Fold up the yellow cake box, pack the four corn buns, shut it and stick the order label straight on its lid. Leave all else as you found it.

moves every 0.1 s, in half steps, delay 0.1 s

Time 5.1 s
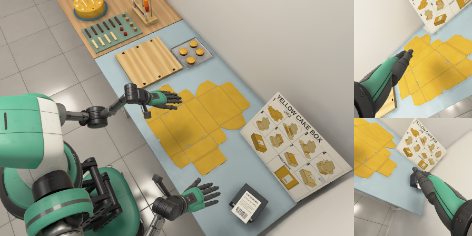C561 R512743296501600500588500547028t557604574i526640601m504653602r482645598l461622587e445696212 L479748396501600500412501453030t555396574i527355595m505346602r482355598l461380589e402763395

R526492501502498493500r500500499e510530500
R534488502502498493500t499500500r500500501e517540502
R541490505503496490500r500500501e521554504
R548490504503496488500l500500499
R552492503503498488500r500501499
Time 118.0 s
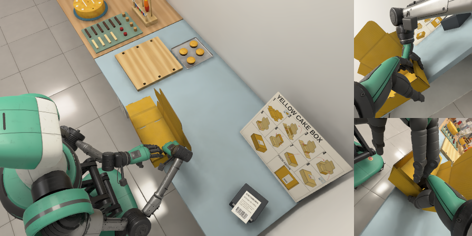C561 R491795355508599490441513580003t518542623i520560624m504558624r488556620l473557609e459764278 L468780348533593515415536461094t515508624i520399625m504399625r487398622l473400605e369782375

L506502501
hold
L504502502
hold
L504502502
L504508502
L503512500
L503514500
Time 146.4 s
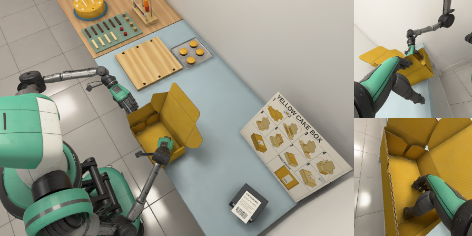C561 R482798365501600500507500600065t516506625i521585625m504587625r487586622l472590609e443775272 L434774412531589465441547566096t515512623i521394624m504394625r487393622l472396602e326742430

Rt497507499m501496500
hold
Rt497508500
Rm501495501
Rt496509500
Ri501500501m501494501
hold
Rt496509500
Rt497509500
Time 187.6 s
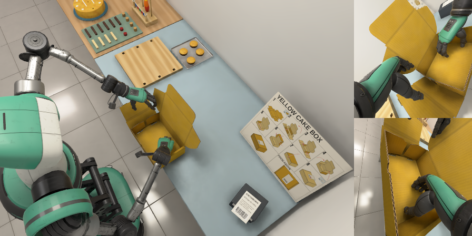C561 R482798365501600499507501600062t515508624i521585625m504586625r487586622l472590609e444775272 L458768413517599499402517503083t515503625i521405627m504404626r487403622l473404607e351694443

L527512532t500497501i500494499m500501500
L524512525t501483501i500501500m500505500
Rt501500500 Lt501470500i500509502m500508500
Lt502468497i500514502m500509499
Lt500516499i500497498m500496500
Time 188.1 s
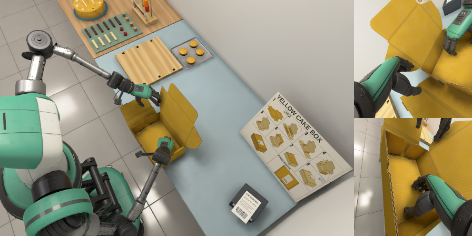C561 R482798365501600499506501600063t515508624i521585625m504586625r487586622l472590609e444775272 L462770418517598499402517503057t516481626i521409628m504410625r488404622l473404607e356693442

hold
Li500492497r500499499
L501500502i500497499m500496500r500498499l500498499
L482492493499502498500t500509499i500496501m500492500r500491499l499494497
L458482487500506497500t500510498i500490499m500489500r500490500l500493496
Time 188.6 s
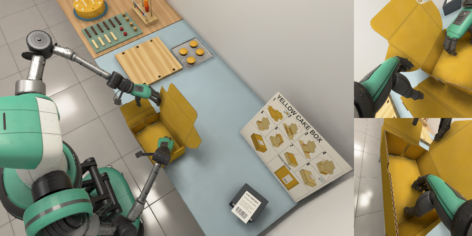C561 R482798365501600500507500600063t515508624i521585625m504586625r487586622l472590609e444775272 L462770418517598499402517503084t515502625i521404625m504403626r488404621l473404606e356693442

L432478489500512493500t500508498r500490500l499493496
L418480497499518488500r500493499
L416488505495522486500r500498500
Rt501501500 L424494515495522486500r500501500e368670446
L428496521496522488500e393648430
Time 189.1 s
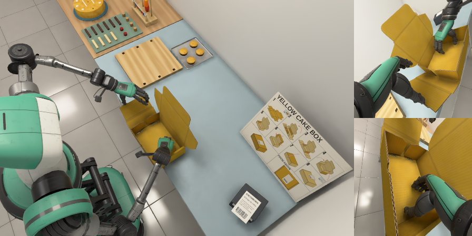C561 R482798365501600500506500600063t515508624i521585625m504586625r487586622l472590609e444775272 L444765417527596496405527514096t515512623i521394624m504393626r488391621l473399604e330709440

Rt501501501i500501501 L421502534496520488500e407614415
L407514546494522485500
L393534557492524479500
Rt501501500i500501500 L401556551489524476500
Rm500500501 L423574535488522474500
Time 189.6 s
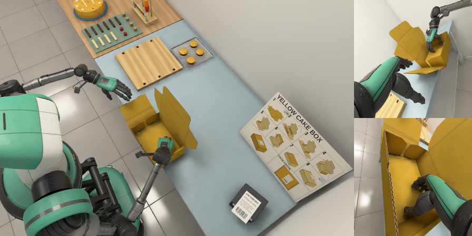C561 R482798364500600500506500600062t515509625i521585626m504586626r487586622l472590609e444775272 L422768426540590486415543530096t515512623i521394624m504393626r488393621l473399604e307741416

L457586509488518474500
L483588488489512478500
L511566462493506488500e509532471
Ri501501499 L527538450e503512488
L524516462
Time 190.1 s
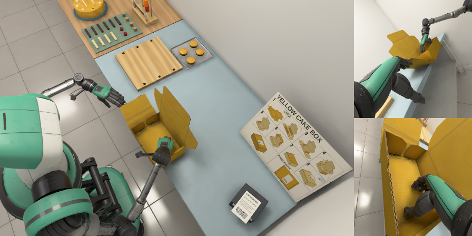C561 R482798365501600500506500600062t515508624i521585626m504586626r487586622l472590609e443775272 L416785424554580474427559535096t515512623i521394624m504393626r488393621l473399604e306756400

L511506484
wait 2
Ri499499501
Rm500501501
L507498500500502500500
Rt501502501 L526488485502510503500
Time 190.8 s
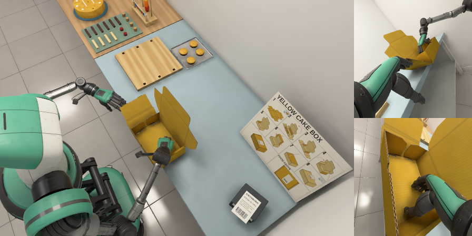C561 R482798365501600500506500600063t515508624i521586626m504585625r487586622l472590609e444775272 L418786420553581475427559535096t515512623i521394624m504393626r488393621l472399604e306756399

Ri500499500 L551476472503520508500
L564462465506530511500
Ri500499499 L565452469507536510500
L562452473508538511500
Rm501501500 L562458479508540511500
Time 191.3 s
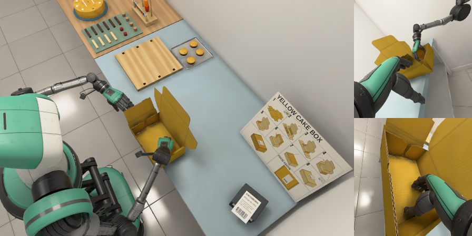C561 R482798365500600499506501600062t515508625i521585625m504586625r487586622l472590609e444775272 L430778413541585468433552553096t515512623i521395625m504393626r488393621l472398604e315753415

L545472487508530507500i501499500e568472561
L522486496i501498499
Rt501501500
Ri500501501
Rm500500501
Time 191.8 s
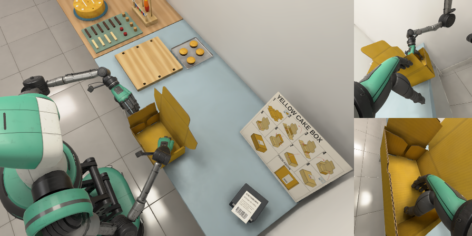C561 R482798365500600499507501600062t515509625i521585625m504586625r487586622l472590609e444775273 L436774411532588465441547565096t515512623i521395624m504393626r488393621l472398604e328748428

Li500498499
Rm500500501
hold
Li500499500
Rm500500501
Li499500500
Rt501500500i500502500 Li500501500
Li500502500
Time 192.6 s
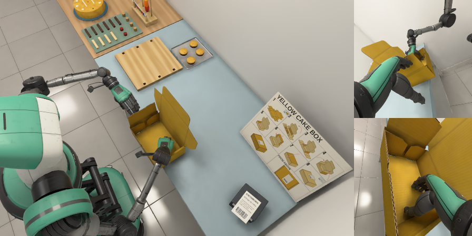C561 R482798365500600500506500600062t515508624i521585626m504586625r487586622l472590609e444775272 L436774411532588465441547565096t515512623i521395624m504393626r488393621l472398603e328748428

Li500503501
Li500501501
Li500498500
hold
Ri501503499 Li500497499
hold
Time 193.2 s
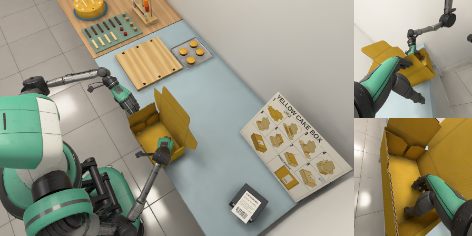C561 R482798365500600500506500600062t515508624i521585626m504586625r487586622l472590609e444775272 L436774411532588465441547565096t515512623i521396625m504394626r488393621l472398603e328748428

Li500497499
Ri500499500
hold
Li500498499
hold
Li500498499
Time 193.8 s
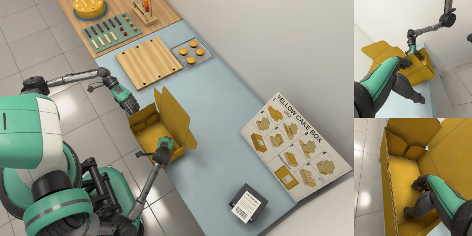C561 R482798365501600500506500600063t515508624i522586625m504585625r487586622l472590609e444775272 L436774411532588465441547565096t515512623i521394624m504393626r488393621l472397603e328748428

Rt501501501
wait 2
Rt501501500 Li500499499
Li500501500
Li500503501
Li499506502
Li499507502
Li500499500
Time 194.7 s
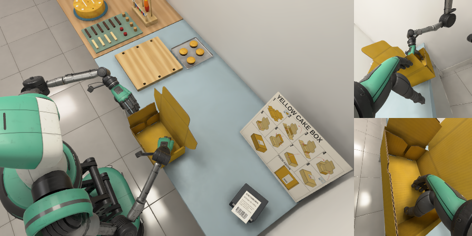C561 R482798365501600499506501600063t515508624i522586625m504585625r487586622l472590609e444775272 L436774411532588465441547565096t515512623i521397625m504394626r488393621l472397603e328748428

Li501495499
Li501494499
Rt501502500
hold
L511500494501502502500t500490502i500508501m500505500r500506500l500504502
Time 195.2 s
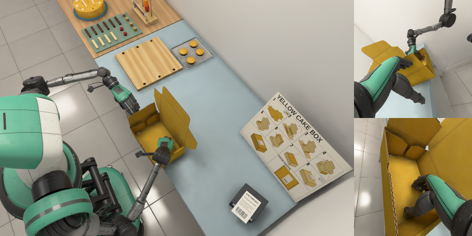C561 R482798365501600499506501600063t515508624i522586625m504585625r487586622l472590609e444775272 L436774411532588465441547565096t515512623i521395625m504393626r488393621l472397603e328748428

Rm500501501 L522496483502504503500t500484502i500512501m500511500r500512500l500509504
L534496472504508505500t500485501m500511500r500513500l500510505
L539496469505508504500t500489500i500505499m500511500r500513500l500511503
Rt501502501 L539500469505508504500t500491500i500506499m500511500r500513500l500505501
L537502470506508505500t500495500i500509500m500512500r500511500l500505500
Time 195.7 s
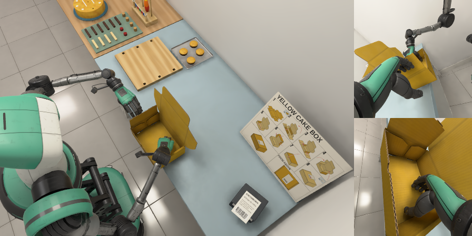C561 R482798365501600499506501600063t515508624i522586625m504586625r487586622l472590609e444775272 L441773406528590466443544569073t515495625i521408626m504406626r488408621l473410609e335749430

L536508468506506505500t500496500i500509500m500506500r500505500l500504500
L537516470506506505500t500497500i500504500m500505500r500503500
L537524470508506507500m500503500
Rt502502500 L538528474510506507500i499500500m500501500
L536532478514506509500t500499500i500498500
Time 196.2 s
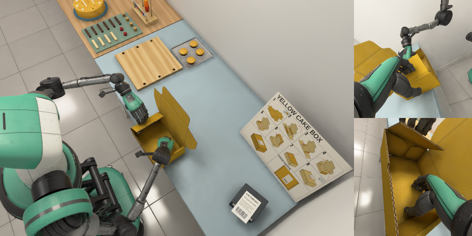C561 R482798365501600499506501600063t515508625i522586625m504586625r487586622l472590609e444775273 L449775399522593469445538575052t515488625i521422626m504420625r488419621l473417609e347753430

L534536485518504511500i500497500m500499500
Rm501500502 L530534490518502511500
L525530496517500510500i500499500
L518528501516500511500
L511530502516500511500
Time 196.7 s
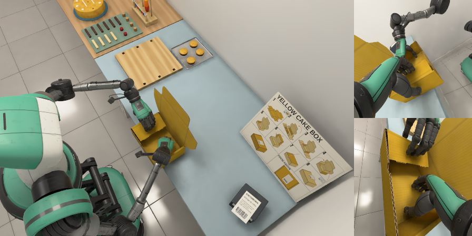C561 R482798365501600499506500600063t515508624i522586625m504586625r487586622l472590609e444775272 L456783396513597481445523580053t515487625i521419626m504419625r488419621l473417609e358755430

L506526501514500509500
Li500501500
L503506500
Rm500500501 Lm499501501
hold
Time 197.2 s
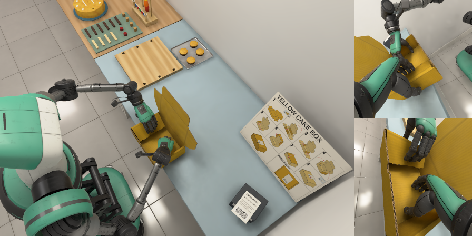C561 R482798365501600500507500600063t515508624i522586625m504586626r487586622l472590609e444775272 L457787396507599490444512582053t515487625i521419626m504419625r488419621l473417609e362755429

Lt500498500m500500501r500502500l500502500
L502506503501500502500t500495500m500500499r500505500l500505500
L501508504502500503500i500499500l500505500
Rm500500501 L501510504502500503500t500495500i500499500r500505500l500505500
Rt501502501 L500512503502500503500t499495500i500501500r499500500l500505500
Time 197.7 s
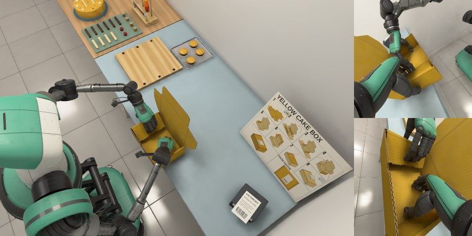C561 R482798365501600500506500600063t515508624i522586625m504586625r487586622l472590609e444775272 L457788396506599491444511582050t516484625i521419626m504418625r488423621l473421609e362755429

L500512503505500504500i500501500r500499500l500505500
L501512504t500496499i500503500r500501500l500498500
L501510504505500504500t501494498i500504499m500502500
L501512504t501494499i500505500m500503500l500498500
Rt501501500 L501510504502500503500r500502500
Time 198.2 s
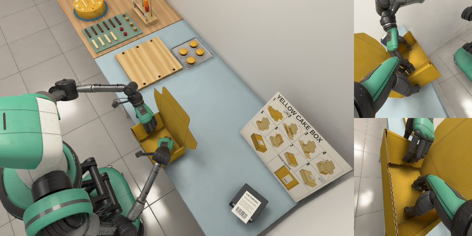C561 R482798365501600499506501600063t515508625i522586625m504586625r487586622l472590609e444775273 L457790397504600494444507582044t515478624i521420625m504419625r488423621l473423609e362755429

Rm500500501 L498512504502500503500
L498510504505500504500t500495499i500504499m500502500r500502500l500502500
L498512504t500495499i500505499m500503500r500503500
L501510504502500503500
Rt501501500 L501510504502500503500t500496500i500504500m500502500r500503500l499501500
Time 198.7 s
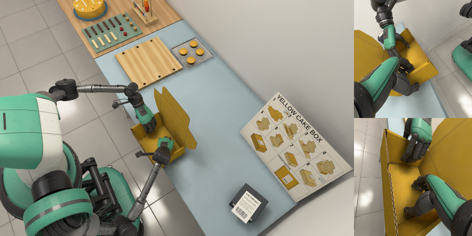C561 R482798365501600499506501600063t515508625i522586625m504586625r487586622l472590609e444775273 L456792398502600497444504583035t516473623i521424625m504423625r488426621l473425609e362754429

L501510504505500504500t500495499i500504500m500502500r500503500l499502500
L499510506t500494499i500505500m500503500r500503499
Lt500493499i500506500m500503500r500504499l500502500
Lt501493498i499506499m500503499l500502500
L502500503t501492498i499508498m500504499l500503500
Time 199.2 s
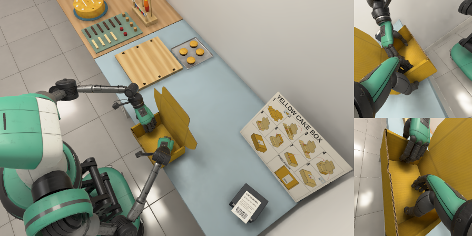C561 R482798365501600500506500600063t515508624i522586625m504586625r487586622l472590609e444775272 L455793399500600500444501583026t516469623i521428625m504427625r488429621l472427609e363754430

L501500504t501490497i500509498r500503500
L501498504r500504500
L501498504t501489497i500509498m500503499
L501496504t501488496i499510498m501504499r501505499l500501500
Lt501487496i499511498
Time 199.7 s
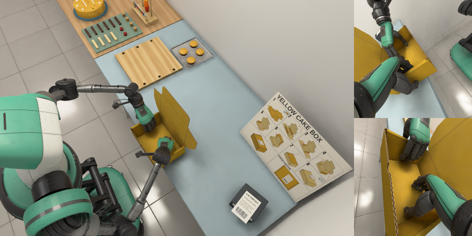C561 R482798365501600500506500600063t515508624i522586625m504586625r487586622l472590609e444775272 L455793399500600499444501583023t516467623i521429625m504429624r487431621l472430609e362754430

Lt501486496m500505500r501506499
Lt501485495i500513497m500505499l500501500
Lt501483495i500514497m500506499r500506498
Lt502482494i500515496m500507498r500507498l500502500
Lt502481493
Lt502479492i499516496m500508498l500502500
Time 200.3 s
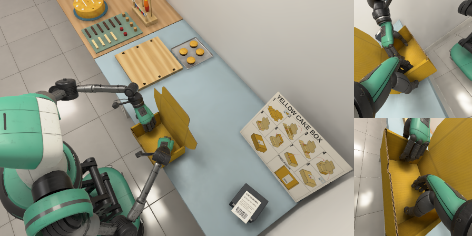C561 R482798365500600500506500600063t515508624i522586625m504586625r487586622l472590609e444775272 L455793399500600499444501583021t516466623i521430625m504430625r488431621l472431609e362754430

hold
Lt502477491i499517495
Lt503476490m500507498r500506498l500501500
Lt503475490i499516495m500507498r500506498
Lt503475489i499516495l500502500
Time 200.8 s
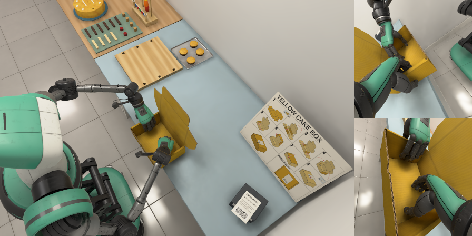C561 R482798365501600499506500600063t515508624i522586625m504585625r487586622l472590609e444775272 L455793400500600500444500583015t516464623i521434625m504434624r488435621l472433609e362754430

Rm500501501 Lt503475489i500516495m501506498r501505499
Rt501502500 L504496499500498500500t503474488i500515495m501506498l500502500
L505496496t503474487i500514495m500505498r500504499l500502500
Rt501503500 Lt503474487i499513495m500505498r500500501l500502500
Lm500504499r500500501l500502500
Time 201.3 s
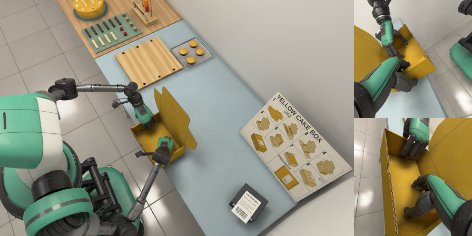C561 R482798365501600499506501600063t515507624i522586625m504585625r487586622l472590609e444775272 L455793400500600500443500582004t516460622i521441623m504439623r488440619l472436609e362754430

Ri499499501 Lt503473487i499513495m500504499r500501500
Rm501502502 L506492495495500496500i499514495r500502500l500502500
L506490495491500494500m500505499
Rt501504501 L506490495491500494500
Lt504471486i500515494m500506498r500503499l500501500
hold
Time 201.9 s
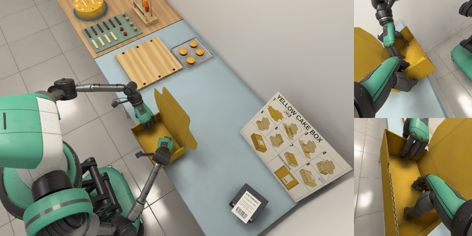C561 R482798365501600500507500600063t515507624i521585626m504585625r487586622l472590609e443775272 L455793400502600496443504582004t515460623i520441624m504440624r488440621l472439609e361754430

Rm501503501
Rt502504500
Rm501504501
hold
Ri499499499
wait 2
Rm500504501
R498520494i501500500
R504502489 L505496496503500500500
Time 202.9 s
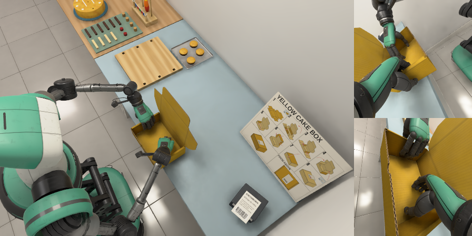C561 R482798364501600500507500600062t515508624i520585625m504585625r487586622l472590609e444775272 L455793400502600496443505582004t516460623i521441624m504440624r488440621l472439609e361754430

R508478487i501500501 L505498496504500502500
R507448490t501501500e516492511 L502500499505500504500t503472486r500504499l500502499
R502416496t499498500m500498500 L498502501505500504500
R500392500t499497500m500497499 L498502501
R511392484500500497500 L510500507
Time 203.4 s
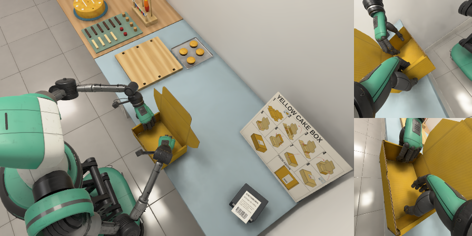C561 R483786363500600499506501600061t516510625i521585626m504588626r487586622l472590609e446774274 L455793400500600500443500582004t516459623i521440625m503440624r487441621l472441608e362754430

R537424443504496495500 L537502523
R563458403508494491500m500499500 L563500538500502500500
R575476387510492490500e501492424 L576500545t502474487r501504498
R577476385510492487500e497492430 L577500547501502502500
R574476388509492488500e497488435 L576500548
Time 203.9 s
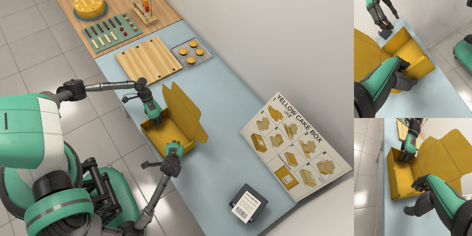C561 R495770345506600505502495600062t516508625i521585626m504585625r487586622l472590609e452769266 L467793408500600499444501583004t516459623i521440624m503440624r488441620l472441608e372754428

R574474388509494488500e497484440 L576500548500502500500
R575474387509494488500e499482446 L576498548
R564480402509494488500e502484459 L563500538502502499500
R537490443 L537500523
R511496482
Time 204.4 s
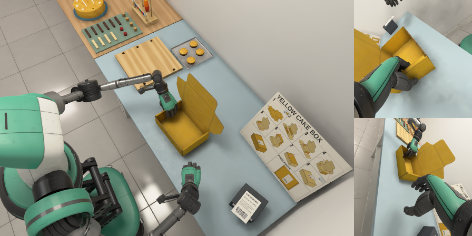C561 R513764319516598515495486599062t515508625i521585626m504585625r487586622l472590609e452766252 L485793419499600499446501584003t516459623i521440624m503440624r488441620l472441608e393747423

hold
hold
hold
hold
hold
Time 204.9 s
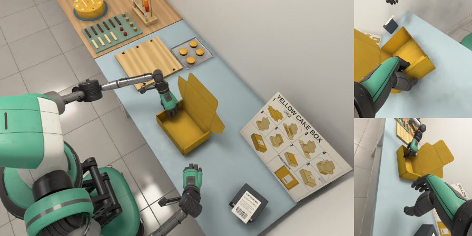C561 R513763318516598515495486599062t515508625i521585626m504585625r487586622l472590609e452765251 L485793420500600500446500584003t516459623i521440624m503440624r488441620l472441608e395746422

L499498498
hold
L499498498
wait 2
L498496501t500484494i499510497m501504499r500502499
L498494501t500497499i500502500m500501500r500501500
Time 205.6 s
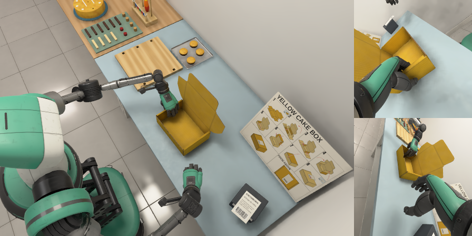C561 R514764318516598515495486599062t515508625i521585626m504585625r487586622l472590609e452765251 L485793420500600500446500584004t516459623i521440625m504440624r488441620l472441608e395746422

L500492500t500501500i500499500m500499500r500499500l500499500
L499492498t500501500i500499500m500498500r500498500l500498500
L499490498t500501499i500498499r500497500l500497500
L500492500t500502500i500498500m500497500r500497500l500497500
L500494500t500511500i500492500m500493500r500492500l500491501
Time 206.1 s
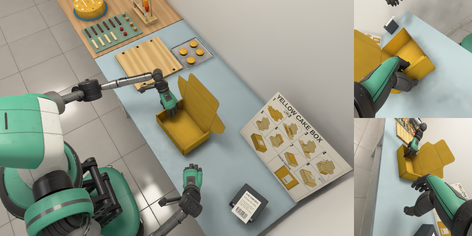C561 R514764318516598515495486599062t515508625i521585626m504585625r487586622l472590609e452765251 L485791420500600500445500584009t516462623i521437625m504438624r488438620l473439608e394746423

Lt499514501i500490501m500491501r500492501l500490501
Li500494501m500494501
Li500499500m500499500
Li500502500
L500472500500496500500l500499500
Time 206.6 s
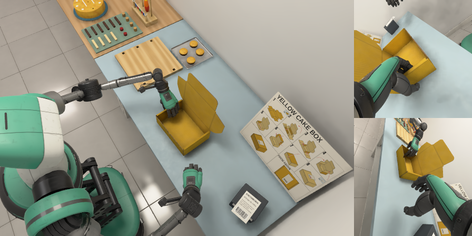C561 R513764318516598515495486599062t515508625i521585626m504585625r487586622l472590609e452765251 L485790420500600500446500584031t515475624i521429625m504430625r488430621l473428609e394746423

L502422499500490500500m500500501
L496400508500488500500
L486424521
L481470524
L489502516
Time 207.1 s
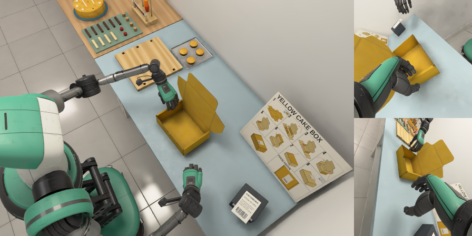C561 R513763318517598515495486599062t515508625i521585626m504585625r487586622l472590609e452765251 L483775422500600500441500580031t515476624i521430626m504430626r488430621l473428609e393742426

L496522505
L500528500
L499522498
L498520501m500498501
hold
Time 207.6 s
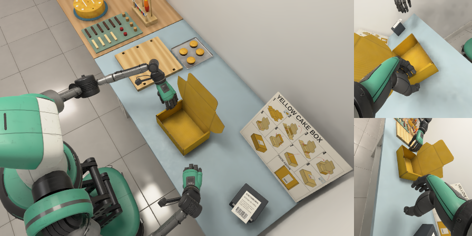C561 R513763318517598515495486599062t515508625i521585626m504585625r487586622l472590609e452765251 L483777423501600499441501580029t515476624i521431625m504432624r488430621l473428609e391743427

Li500498500m500496501
hold
Lm500496502
Li500498501m500495502
R503500498 L497512502i500498501m500495503
R507500482501498502500 L497488502502498503500e494490509
R513500463500494503500 L495464506501490502500i500498501m500495503
